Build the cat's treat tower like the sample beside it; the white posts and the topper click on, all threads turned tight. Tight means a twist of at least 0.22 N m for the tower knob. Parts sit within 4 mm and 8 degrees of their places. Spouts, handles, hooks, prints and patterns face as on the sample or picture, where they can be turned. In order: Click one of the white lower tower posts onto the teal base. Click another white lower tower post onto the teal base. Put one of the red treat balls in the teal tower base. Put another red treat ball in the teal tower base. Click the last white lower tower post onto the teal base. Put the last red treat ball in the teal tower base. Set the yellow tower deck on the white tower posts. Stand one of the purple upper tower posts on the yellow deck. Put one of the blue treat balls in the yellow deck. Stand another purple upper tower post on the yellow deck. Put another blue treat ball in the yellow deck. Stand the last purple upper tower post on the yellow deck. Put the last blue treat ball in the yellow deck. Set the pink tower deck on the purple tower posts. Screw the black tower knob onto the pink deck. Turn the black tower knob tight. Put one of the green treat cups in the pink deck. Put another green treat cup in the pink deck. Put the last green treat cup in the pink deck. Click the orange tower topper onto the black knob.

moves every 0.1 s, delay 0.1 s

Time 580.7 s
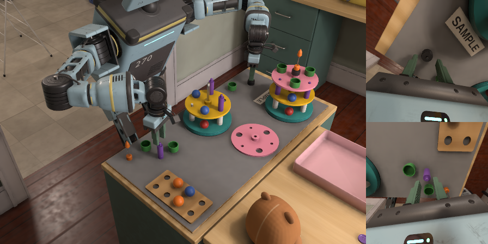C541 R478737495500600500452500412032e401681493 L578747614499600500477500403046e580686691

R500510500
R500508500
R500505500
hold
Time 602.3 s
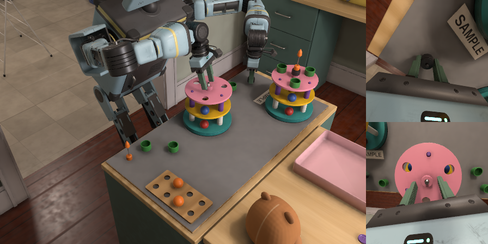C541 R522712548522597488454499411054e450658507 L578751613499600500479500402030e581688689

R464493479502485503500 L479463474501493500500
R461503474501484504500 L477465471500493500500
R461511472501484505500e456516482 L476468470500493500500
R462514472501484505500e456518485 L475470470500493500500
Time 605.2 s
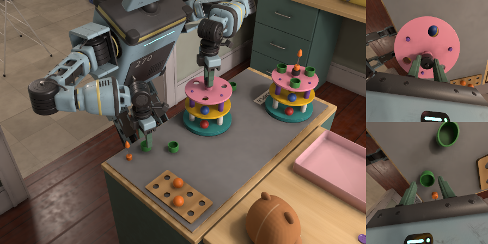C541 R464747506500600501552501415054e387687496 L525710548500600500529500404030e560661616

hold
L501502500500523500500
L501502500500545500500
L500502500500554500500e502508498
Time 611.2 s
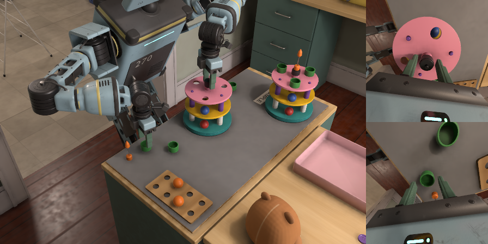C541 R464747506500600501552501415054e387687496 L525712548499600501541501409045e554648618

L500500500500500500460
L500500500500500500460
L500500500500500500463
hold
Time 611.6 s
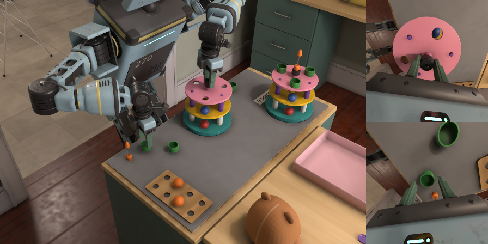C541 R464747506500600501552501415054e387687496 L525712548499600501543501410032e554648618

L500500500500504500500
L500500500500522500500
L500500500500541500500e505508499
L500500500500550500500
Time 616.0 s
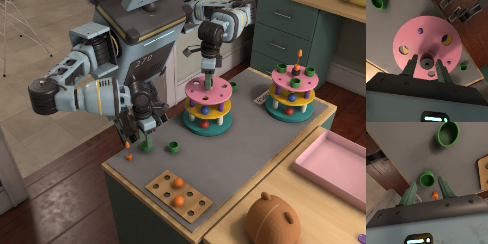C541 R464747506500600501552501415054e387687496 L525712548500600500507500600046e562669614

L500499500500444500500
L500500500500444500500
L500500500500444500500e498491502
L500500500500443500500
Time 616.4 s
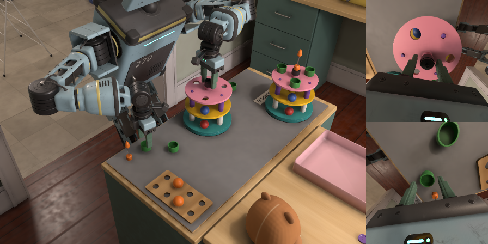C541 R464747506500600501552501415054e387687496 L525712548500600500431500572046e561666615

L500499500500443500500e497488503
L500501501500444501500
L500500500500444500500e497489503
L500500500500444500500
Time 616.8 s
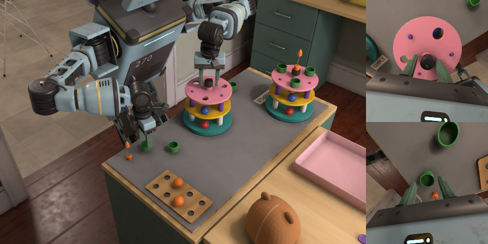C541 R464747506500600501552501415054e387687496 L525712548500600500400500497046e560661616

L500500500500444500500e495487503
L500501500500444500500
L500499500500444500500
L500499500500444500500e494486503
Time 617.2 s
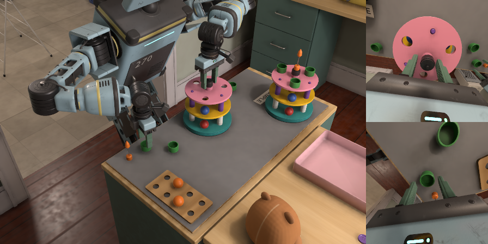C541 R464747506500600501552501415054e387687496 L525713548500600501436500424046e558656617

L500501500500444500500
L500500500500444500500
L500500500500447500500e493487503
L500499500500467500500
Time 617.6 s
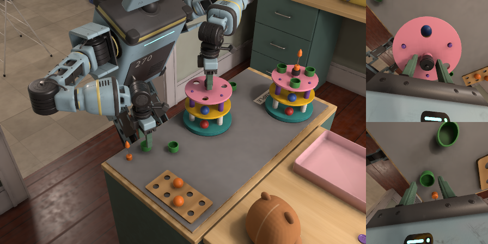C541 R464747506500600501552501415054e387687496 L525712548499600501513501401046e556651618

L500500500500488500500
hold
L501500500500500500460
L500500500500500500460
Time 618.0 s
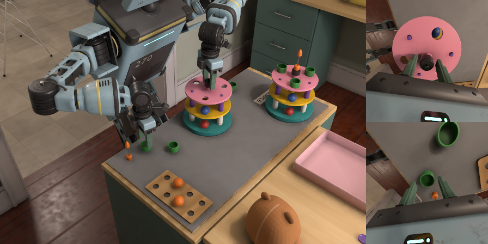C541 R464747506500600501552501415054e387687496 L525712548499600501542501409046e554649618

L500500500500500500460
hold
L500500500500504500500
L500500500500522500500
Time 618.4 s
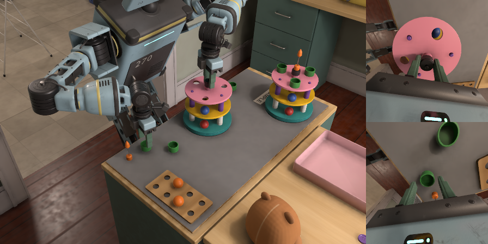C541 R464747506500600501552501415054e387687496 L525712548499600501542501409032e554649618

L500500500500541500500e505509498
L499500500500550500500
L499500500500552500500
L499500501500553500500e506512498
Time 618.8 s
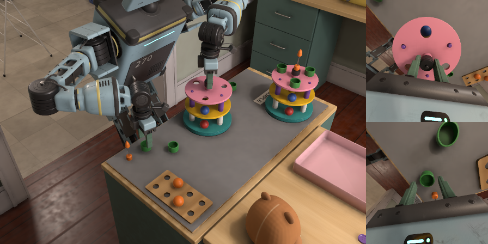C541 R464747506500600501552501415054e387687496 L525712548500600501493501400032e556652618

L499500501500553500500
L499500501500552500500e505510499
L499500502500552501500
L500499502500552501500
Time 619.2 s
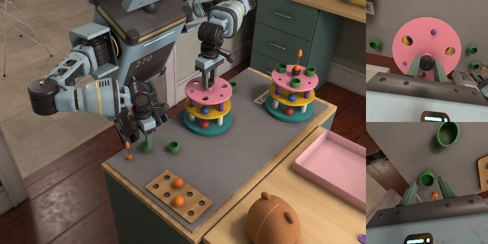C541 R464747506500600501552501415054e387687496 L525712548500600500425500434032e559657616

L500499502500553500500e504510499
L500499502500553500500
L501499502501552500500e503509499
L501499502501552500500
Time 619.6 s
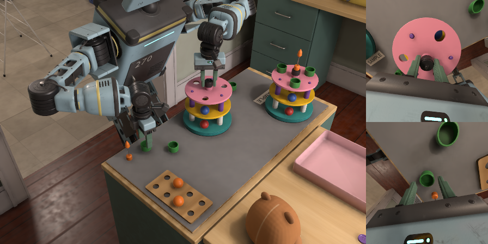C541 R463747506500600501552501415054e387687496 L525713548500600500400500506032e560662616

L501499502500552500500e503508499
L502499502500552500500
L502499502501552500500
L502499502501552500500e501507498
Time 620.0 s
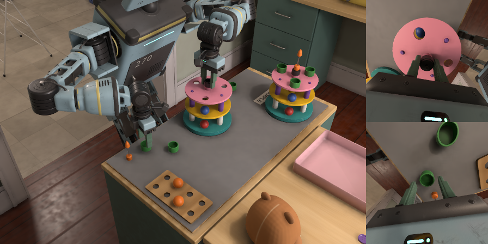C541 R464747506500600500552500415054e387687496 L524713548500600500433500574032e561666615

L502499501500552500500
L503499501500552500500
L503499500500552499500e501504500
L503499500500552499500
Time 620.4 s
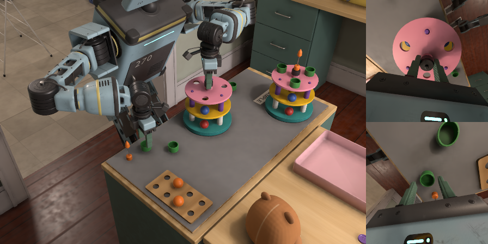C541 R463747506500600501552501415054e387687496 L524713548499600500504500600032e562670614

L503499500500552500500
L503499499500552500500
L502499499500552499500e500503499
L502499499500552499500
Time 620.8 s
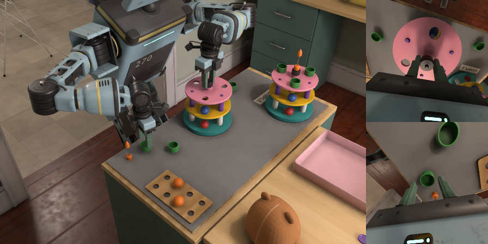C541 R464747506500600501552501415054e387687496 L524713548499600501573500568032e562673613

L502499498500552500500
L502499498499553500500e500503499
L501499498499549500500
L501499498499531500500
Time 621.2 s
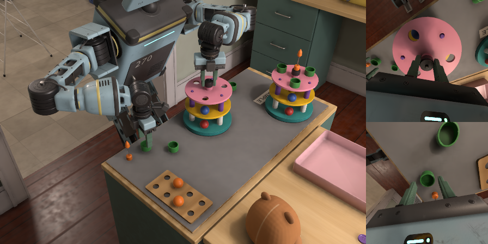C541 R464747506500600500552500415054e387687496 L525713549499600501600501497032e562675613

hold
hold
hold
L500499498499476500514
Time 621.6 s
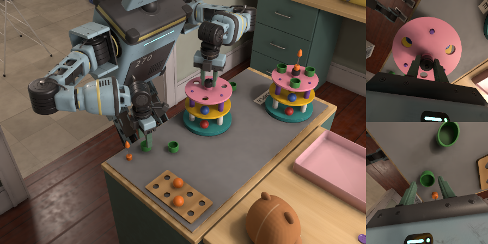C541 R464747506500600501552501415054e387687496 L525713549500600501595501470032e563676613

L500499498499453500500e499493500
L500499498500444500500
L500500500500444500500
L500499500500444500500e500493502
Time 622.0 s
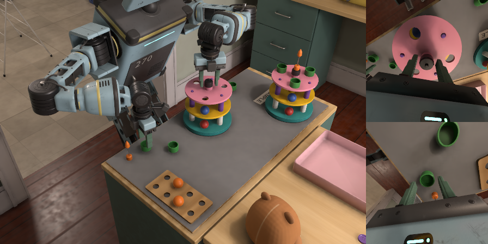C541 R464747506500600501552501415054e387687496 L525713548500600501597500524046e562674613

L500500500500443500500
L500500500500443500500e499492502
L500501500500444500500
L500500500500444500500e499492502
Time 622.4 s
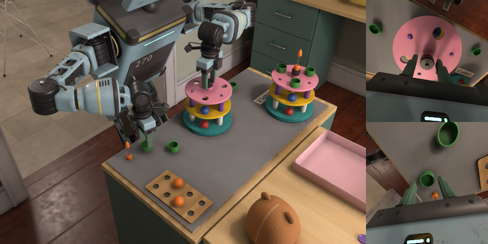C541 R464747506500600501552501415054e387687496 L525713548500600500547500588046e562671613

L500500501500444500500
L500499500500444500500e498489502
L500500500500444500500
L500500500500444500500
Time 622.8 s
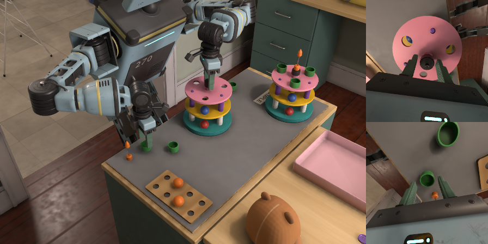C541 R464747506500600501552501415054e387687496 L525713548500600500466500594046e562668615

L500501500500443500500e498493501
L500500500500443500500
L500500500500444500500e497489502
L500499500500444500500
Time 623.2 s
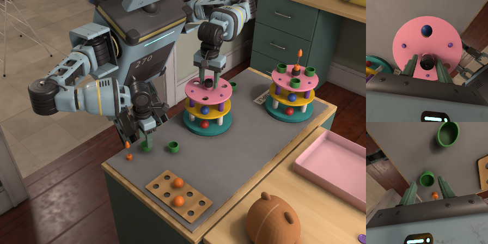C541 R464747506500600501552501415054e387687496 L525713548500600500407500538046e561664615

L500500500500444500500e497489503
L500501500500444500500
L500500500500444500500e496488503
L500499500500444500500
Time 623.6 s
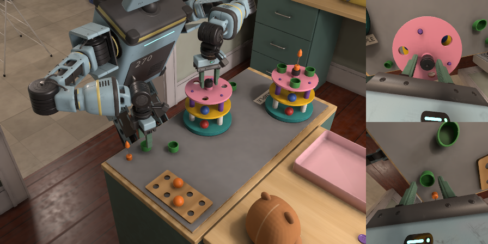C541 R464747506500600501552501415054e387687496 L525713548500600501410500457046e560660616

L501500500500444500500e495486504
L500500501500443500500
L500500500499443500500
L500500500499444500500e494487503
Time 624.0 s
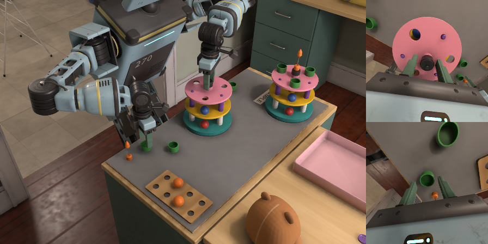C541 R464747506500600501552501415054e387687496 L525713548500600501472501404046e557654617

L500500500500448500500
L500500500500467500500
L500500500500488500500
hold
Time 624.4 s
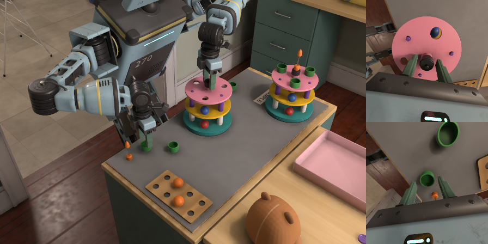C541 R464747506500600501552501415054e387687496 L525713548500600500540500408046e555650618

L500500500500500500460
L500500500500500500460
L500500500500501500460
L500500500500501500466
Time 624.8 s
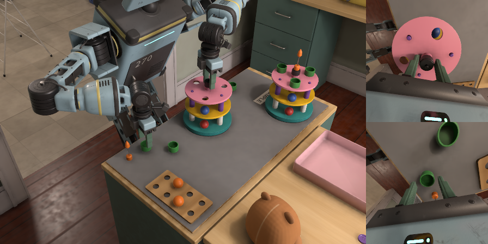C541 R464747506500600501552501415054e387687496 L525713548500600500542501409033e555650618

L500500500500504500500
L500500500500521500500e502503500
L500500500500541500500
L500500500500551500500
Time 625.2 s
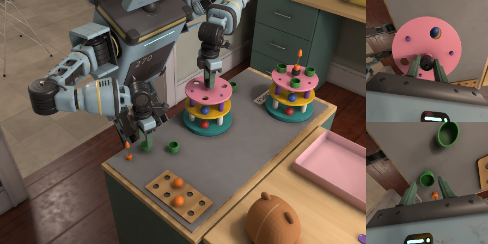C541 R464747506500600501552501415054e387687496 L525713548500600500529500404033e555650618

L500500500500552500500e505510498
L499500500500552500500
L499500501500552500500
L500500501500552500500
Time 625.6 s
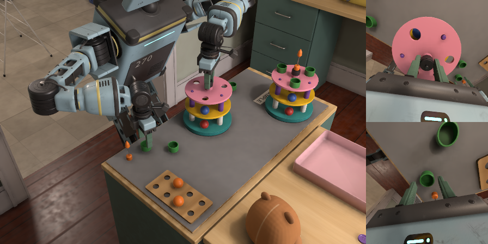C541 R464747506500600501552501415054e387687496 L525713548500600500455500411033e558655617

L500500501500552500500e504510498
L500500501500553500500
L500500502501553500500
L500500502501552500500e503510498
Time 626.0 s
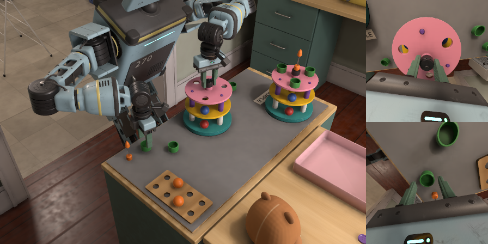C541 R464747506500600501552501415054e387687496 L525713548500600500405500468033e560661616

L501500502501552500500
L501500502501552500500e502507499
L501499502501552500500
L501499502500552500500
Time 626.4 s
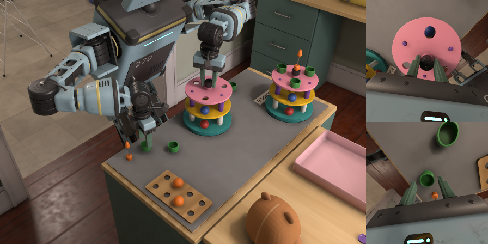C541 R463747506500600501552501415054e387687496 L524713548500600500410500543033e561665615

L502499501500552500500e502507499
L502499501500552500500
L502499501500552500500
L502499501500553499500e500506497
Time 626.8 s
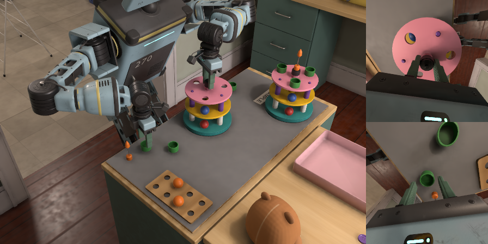C541 R463747506500600501552500415054e387687496 L524713548499600500466500594033e562668614

L502499500500553499500
L502499500500552500500
L502499500500552500500e500504499
L502499499500552499500
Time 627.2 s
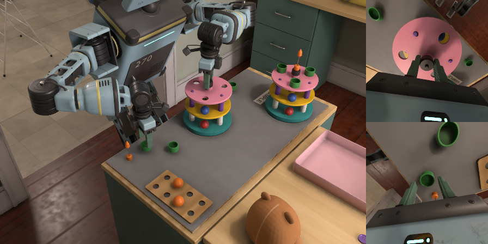C541 R464747506500600501552501415054e387687496 L524713548499600500542500591033e562672613

L502499499500552499500
L502499499500552500500e501505500
L502499499500552500500
L501499498499552500500
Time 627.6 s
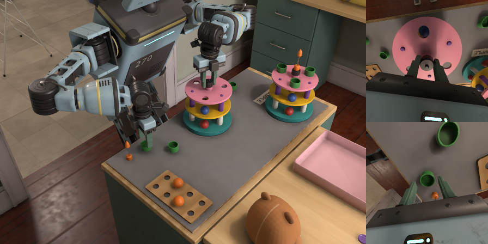C541 R464747506500600501552501415054e387687496 L525713549499600501594500535033e562674613

L501499498499549500500e500504499
L501499498499531500500
hold
hold
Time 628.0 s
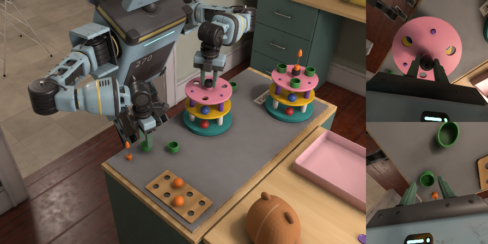C541 R464747506500600500552500415054e387687496 L525713549500600501596501471033e563676612

hold
L500499498499477500513
L500499498499453500500e499494500
L500499499500443500500
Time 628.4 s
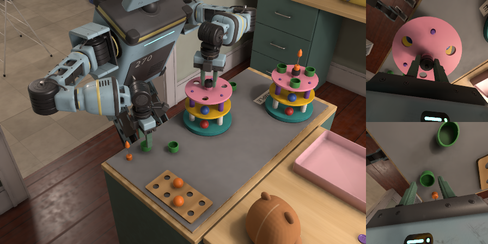C541 R464747506500600501552501415054e387687496 L525713548500600501598501482035e563676612

L500500500500443500500e500493502
L500501500500444500500
L500500500500444500500e500492502
L500500500500444500500
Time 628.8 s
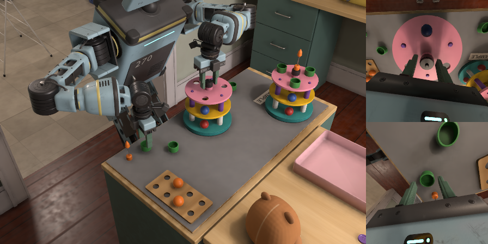C541 R464747506500600501552501415054e387687496 L525713548500600500579500561046e562673613

L500500500500444500500
L500500500500444500500e499492502
L500500500500444500500
L500500500500443500500e498489502
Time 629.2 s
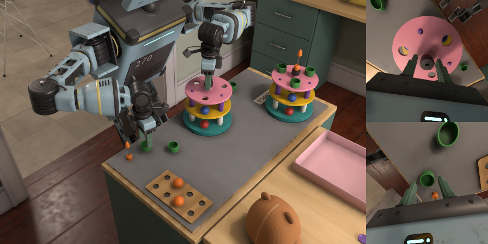C541 R464747506500600501552501415054e387687496 L525713548500600500508500600046e562670614

L500500500500443500500
L500499500500444500500
L500500500500444500500e498491502
L501500500500444500500
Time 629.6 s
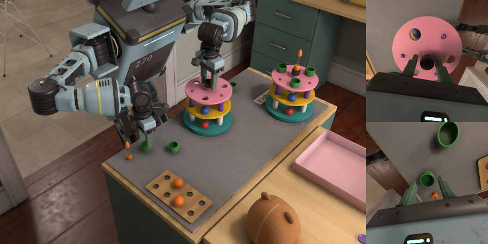C541 R464747506500600501552501415054e387687496 L525713548500600500431500572046e562667615

L500500501500444500500
L500500501500444500500e498490503
L500500500500444500500
L500500499500443500500e496488503
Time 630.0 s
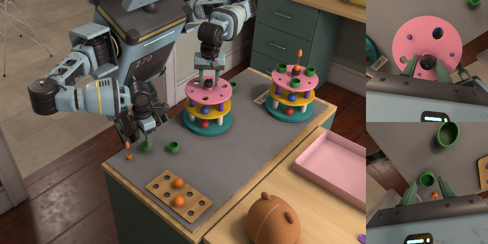C541 R464747506500600501552501415054e387687496 L525713548500600501400500498046e561663616

L500500500500444501500
L500499500500444500500e496488503
L500500500500444500500
L500500500500444500500e494486503
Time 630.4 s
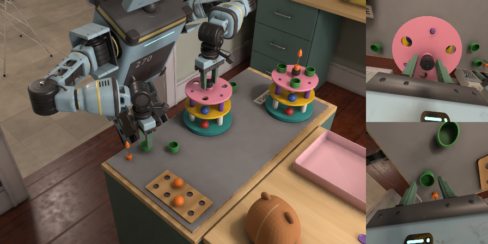C541 R464747506500600501552501415054e387687496 L525713548500600501435500424046e559658617

L500501500500444500500
L500500500500443500500
L500500500500447500500e493487502
L500500500500467499500
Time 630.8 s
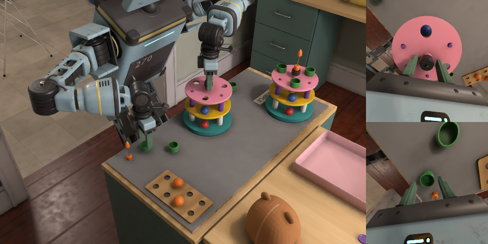C541 R464747506500600501552501415054e387687496 L525713548499600501513501401046e557653618

hold
L500500500
L501500500500500501460
L500500500500500501460
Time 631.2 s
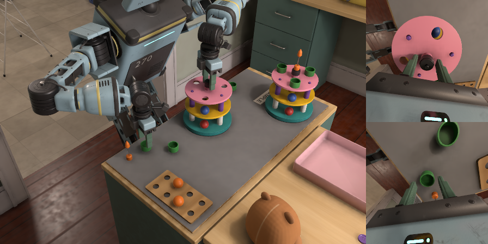C541 R464747506500600501552501415054e387687496 L525713548500600501541501409046e555650618

L500500500500500500460
L500499500499500499467
L500499500499504500500
L500500500500523500500
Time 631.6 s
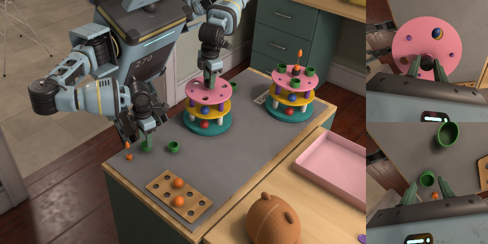C541 R464747506500600501552501415054e387687496 L525713548500600501542501409032e555650618

L500500500500542500500
L500500500500552500500e506511498
L499500500500554500500
L499501500500554500500
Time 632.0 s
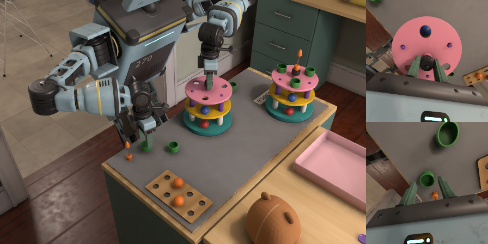C541 R464747506500600501552501415054e387687496 L525713548500600501491501400032e557654617

L499501501500554500500e505512498
L500501501500554500500
L500501501500554500500e504511498
L500501501500554500500
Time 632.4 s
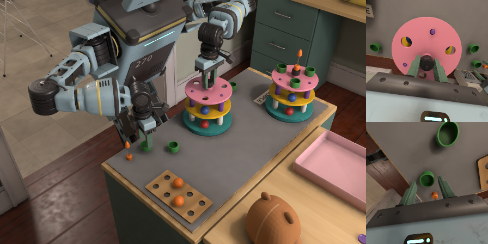C541 R464747506500600501552501415054e387687496 L525713548500600500422500438032e559659616

L500502502500554500500e504511498
L500502502500554500500
L501502502501554500500e503509499
L501502502501554500500
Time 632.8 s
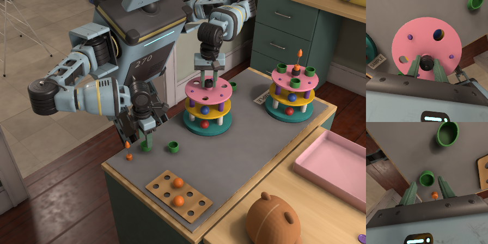C541 R464747506500600501552500415054e387687496 L525713548500600500401500513032e561664615

L501502502501554500500
L501503501501554500500e502510498
L502503501501554500500
L502503501501554500500e502509499
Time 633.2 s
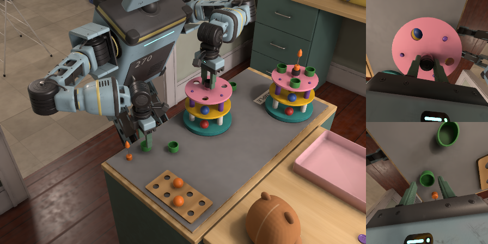C541 R463747506500600501552501415054e387687496 L524713548500600500440500580032e562668614

L502503501501554500500
L502504501500554499500e501507498
L502504500500554499500e502507499
L502504500500554500500e501506499
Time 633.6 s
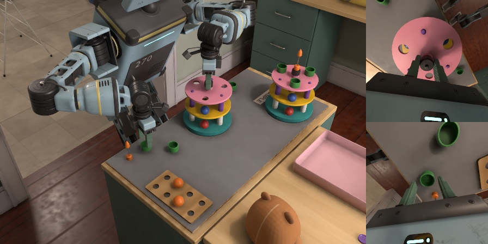C541 R463747506500600501552500415054e387687496 L524714548499600500516500599032e562671614

L502504500500551500500
L501504500500532500500
L501504500500512500500
hold
